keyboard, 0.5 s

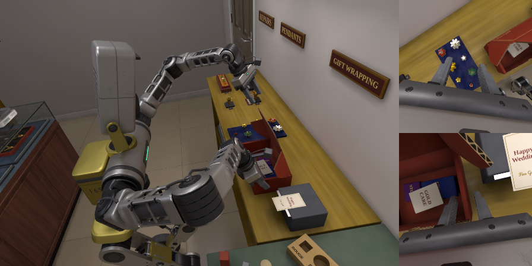R 136 663 554, 50 86 5, 10 0 -99, 34. L 167 494 874, 45 88 -13, -58 18 -79, 52. Base. Camera 728, -9 60 80, 99 14 0

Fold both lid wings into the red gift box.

R> a8 r19 s1 q1 L> a19 f10 s51 l2 x18
